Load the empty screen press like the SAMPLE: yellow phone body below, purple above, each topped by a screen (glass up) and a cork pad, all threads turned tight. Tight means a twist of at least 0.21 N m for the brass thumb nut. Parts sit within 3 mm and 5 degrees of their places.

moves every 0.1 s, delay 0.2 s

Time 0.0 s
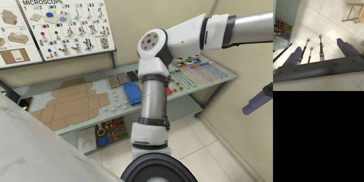C546 R588559279501600500588499452110e515534322 E528546

hold
B501499502
B503495506
B506491513
B509486519
B511481525
B514477531
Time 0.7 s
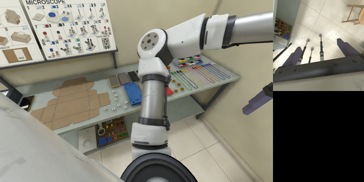C546 R588559279501600500588499452110e515534322 E528546

B517474537
B520471542
B521467546
B523464550
B525462553
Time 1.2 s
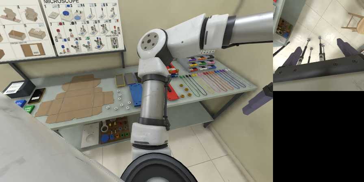C546 R588559279501600500588499452110e515534322 E528546

B527461555
B528460557
B528459559
B528458560
B528458559
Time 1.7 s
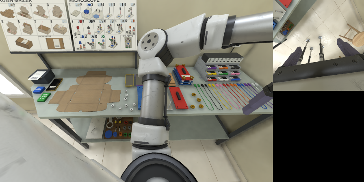C546 R588559279501600500588499452110e515534322 E528546

B528459558
B527460557
B526461555
B524463552
B522466548
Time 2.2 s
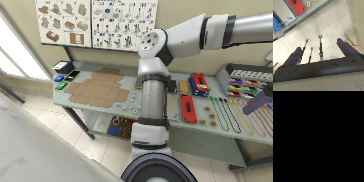C546 R588559279501600500588499452110e515534322 E528546

B520469543
B518473539
B516476534
B513480528
B510484522
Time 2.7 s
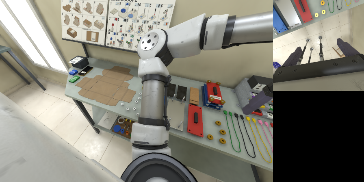C546 R588559279501600500588499452110e515534322 E528546

B507488516
B504493510
hold
hold
hold
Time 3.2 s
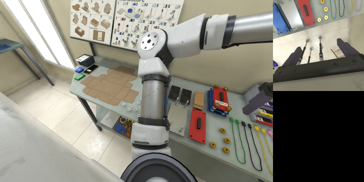C546 R588559279501600500588499452110e515534322 E528546

hold
hold
E490501
E465505
E434509
E410513
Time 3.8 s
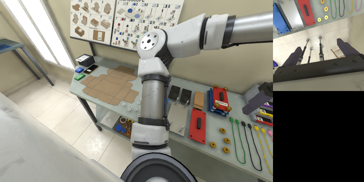C546 R587559281501600500589499454110e513534323 E527546

E406513
E424511
hold
hold
hold
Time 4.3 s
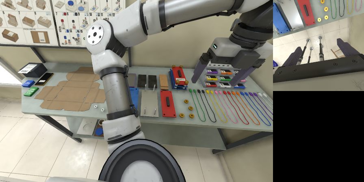C550 R557558312501600500600499494110e473532320 E503550

hold
hold
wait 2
R491508504
R482517508
R472526512
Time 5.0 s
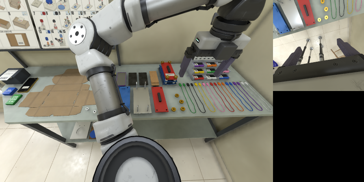C550 R554558315501600500600499499110e468533319 E500550

R466532515
R463536516500499500500e460522486
R462536516e458515478
R461536516e460510473
R461536517e463511472
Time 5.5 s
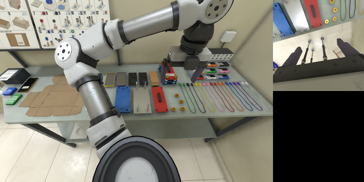C550 R537574323501600500600499500110e448545314 E500550

R462536517e468518476
R462536517499499500500e471517475
R462536517e474510472
R462535517e476514474
R462535516
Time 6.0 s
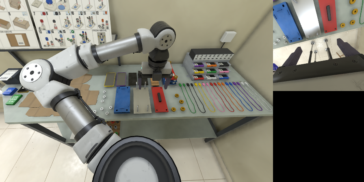C550 R516594332501600499600499501110e431553300 E500550

R462536517
R462536517501499501500
R463536517
R463535516
R465533515
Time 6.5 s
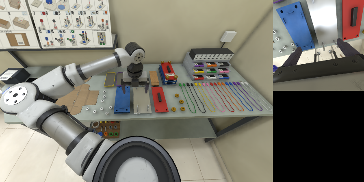C550 R495614341500600500600500501110e421566289 E500550

R472526513500499500500
R481518509
R490509504
R497503501
hold
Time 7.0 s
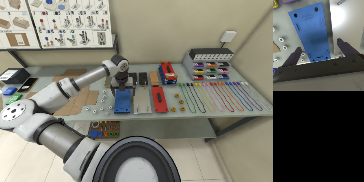C550 R480628348500600500600500502110e417573283 E500550

hold
R497508500501500500500
R494516500
R495519500
R498516500
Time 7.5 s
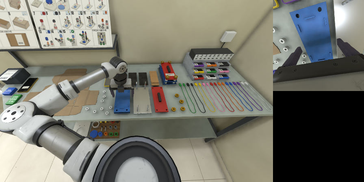C550 R478632348500600501600500502110e417575282 E500550

R500509500
hold
hold
R500500500501500500476
hold
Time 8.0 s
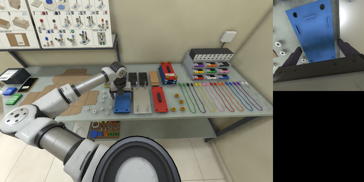C550 R478636348500600501600500502110e417577281 E500550

hold
hold
hold
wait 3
R505489498
R511476497499500500500
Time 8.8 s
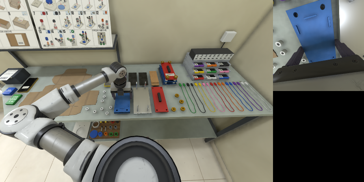C550 R478636348500600502600500502096e416577281 E500550

R520467495
R527463494
R525469494
R518478495
R509488497
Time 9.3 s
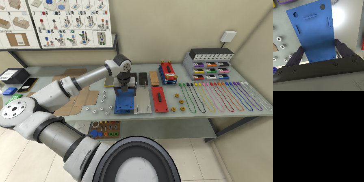C550 R487622346500600501600500502096e420568287 E500550

hold
hold
hold
hold
R510500503500500501500
R520500505
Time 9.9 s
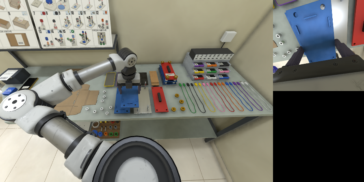C550 R491618345500600501600500502096e420567288 E500550

R530500507
R535500508
R532500507
R525502506
R514505504501500500500
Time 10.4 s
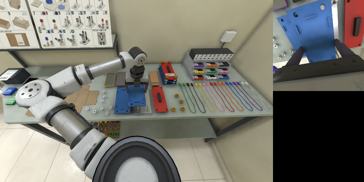C550 R504618348499600500600501502096e429565301 E500550

R506507501
R502506500
R500505500
R500505500
R499507500
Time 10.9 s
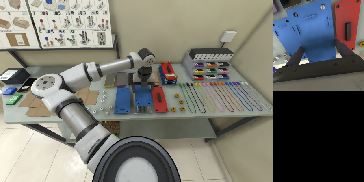C550 R510621349499600501600501502096e432566305 E500550

hold
hold
R500502500
R500498500
R499496500
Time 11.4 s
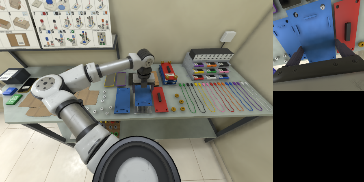C550 R510621349500600502600500502096e431566305 E500550

R497496500
R497499500
R499503500
R500504500
R500504500
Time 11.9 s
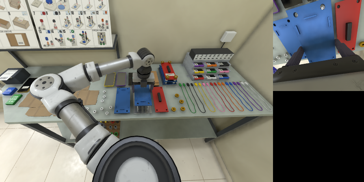C550 R509621349499600501600501502096e431566304 E500550

hold
hold
R500500500
hold
R500501499
R500508499
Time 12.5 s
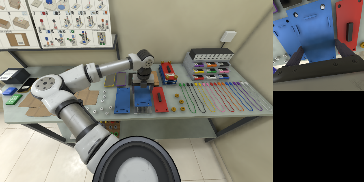C550 R509622349499600501600501502096e431566304 E500550

R500516500
R500524500
R500528500
R500525500
R501521500
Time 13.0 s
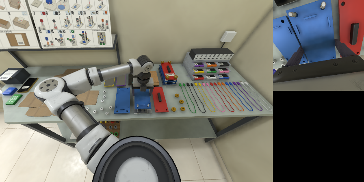C550 R509632349499600501600501502096e431571305 E500550

R500515500e502511502
R500508500
R500503500
R500501500500500500510
R500501500499500501507
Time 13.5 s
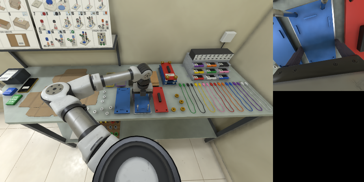C550 R509640349499600501600501502096e431576305 E500550

hold
hold
R499498500500500500500
R498488500
R496477503501500500476
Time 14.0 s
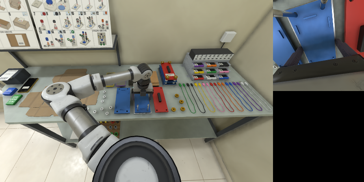C550 R509639349499600501600501502103e431576305 E500550

R487470512503500500500
R477468522505500500500
R469470530506500500500
R465473533507500500500
R462476534507500500500
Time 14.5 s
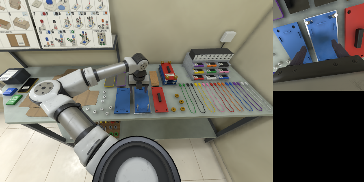C550 R500624358499600508600501502079e428568300 E500550

R462481535507500501500
R461492537508499501500
R460502537508499500500
R460511536508500500500
R461517536508500500500e496518496
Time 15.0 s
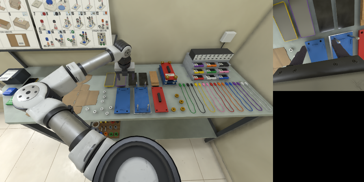C550 R479617377499598521600501503079e424567294 E500550

R462520536508500500500e498520499
R462520536508499500500e499519500
R463518535508499500500
R466518532507500500500
R473515526506500501500
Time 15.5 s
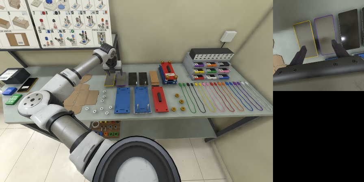C550 R458625397499594534600500504079e423576294 E500550

R481511518505500501500
R490505509
R497502503
hold
hold
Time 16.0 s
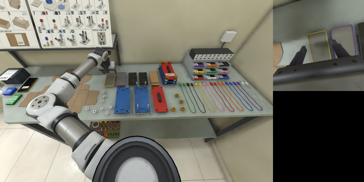C550 R449630405498591540600500504079e424579295 E500550

R499509499
R498518499501501499500
R498520499
R499515500
R500508500
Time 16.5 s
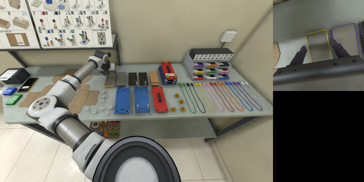C550 R448636405499591541600500503079e423583294 E500550

hold
hold
R500500500500500501486
hold
R500500500500500500500
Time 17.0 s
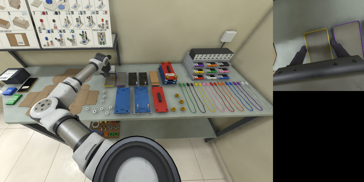C550 R448638405499591541600500503079e423583294 E500550

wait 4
R500500500500500500490
hold
hold
R500488500
R502478498
R512474489
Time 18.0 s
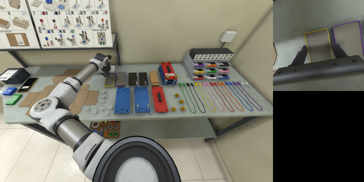C550 R448638405499591541600500503072e423583294 E500550

R524476480
R533481473e494492489
R538487468
R540490467
R539489467
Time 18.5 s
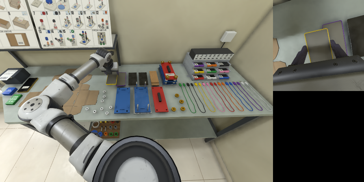C550 R459626395499591542600500503072e420577289 E500550

R539489467
R540490467
R540490467
R540489467e504492506
R540489468e505494509
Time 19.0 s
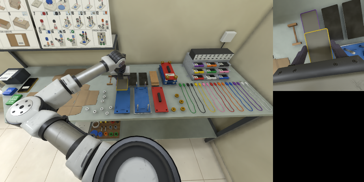C550 R481621377499591542600500503072e420572288 E500550

R540491468
R539494468
R536501470
R522520481
R509536493
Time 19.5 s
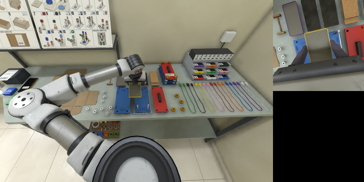C550 R502617360499591541600500503072e423568294 E500550

R502536499
R501526499e500515501
R500512499e500509500
R500503500e501505501
Re500501500
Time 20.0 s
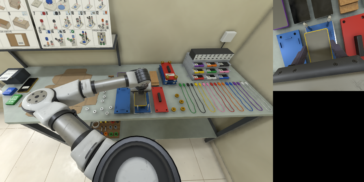C550 R506631356499591541600500503072e424574296 E500550

hold
hold
hold
hold
R505503500
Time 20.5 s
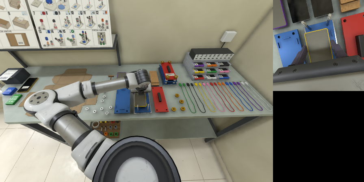C550 R506631356499591541600500503072e424575296 E500550

R509506501
R508508501
R504508500
R501507500
R500505500
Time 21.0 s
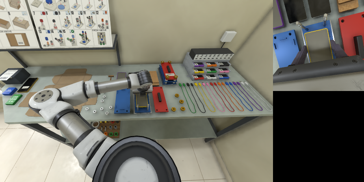C550 R509634357499591541600500503072e426577298 E500550

R500503499
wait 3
R500501500500500500510
R500501500500500500507
hold
hold
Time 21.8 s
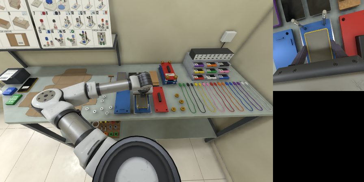C550 R509636357499591541600500503072e426577299 E500550

hold
hold
R500494501
R499484501
R497475506498500500497
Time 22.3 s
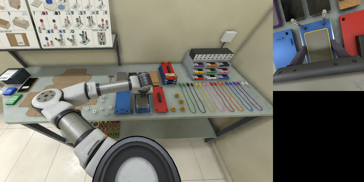C550 R509635357499591541600500503079e426577299 E500550

R494468516495499500500
R491468526492499500500e506485508
R488472534490500500500
R486483539489500500500
R485495541488500500500
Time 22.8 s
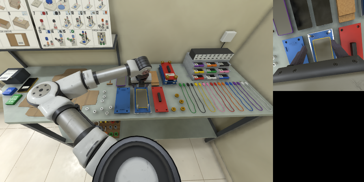C550 R505620367499595531600500503076e429569302 E500550

R485509541488500499500
R486520540489500499500
R486525538490499500500
R487525535491499500500
R489522530492500500500
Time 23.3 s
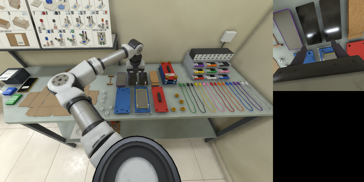C550 R497625389500600509600500504076e440571314 E500550

R491517522494500501500
R494510513497500501500
R497504506
hold
R500501500
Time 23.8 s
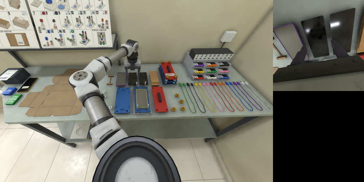C550 R493632399500600499600500503076e449575321 E500550

hold
hold
R499508500501500500500
R499516500
R499517500501500499500
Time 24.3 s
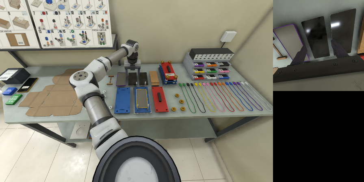C550 R493634399500600500600500504076e448575321 E500550

R500513500
R500507500
hold
hold
R500500500500500500486
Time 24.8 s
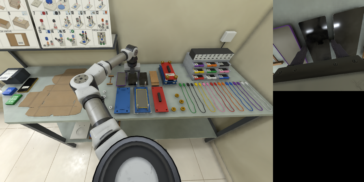C550 R493639399501600501600499504076e447578320 E500550

hold
hold
hold
hold
hold
R500500500500500500493
hold
R500500500500500500504
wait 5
R500488500
R500475500
R500461500
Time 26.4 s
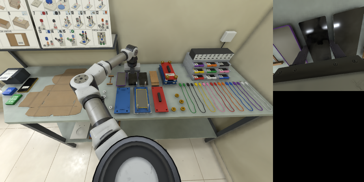C550 R493639399501600501600499504067e447577320 E500550

R501454496
R505459482e492482493
R509469466e484489487
R511479456e479492482
R512486451499501500500e479491480
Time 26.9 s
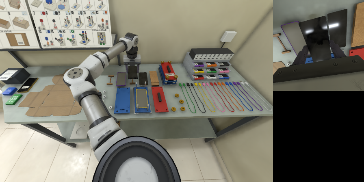C550 R495619394501600502600499503067e444568317 E500550

R513489449e481494481
R513489449
R514489448
R513492449
R511508457499501500500
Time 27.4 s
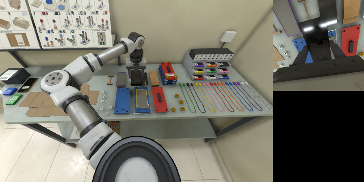C550 R501611367500600502600500502067e433564306 E500550

R509527467
R506541481
R502545493
R501538499
R500527500
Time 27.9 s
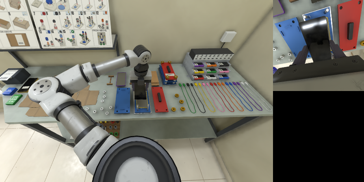C550 R506623350500600501600500502067e429571302 E500550

R500514500
hold
hold
hold
hold
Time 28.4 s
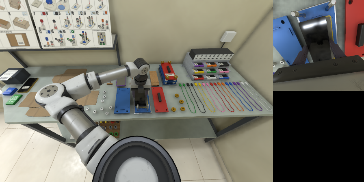C550 R506633350500600501600500502067e429575302 E500550

R506502498
R511504496501500499500
R509507497
R503507499
R500505500
hold
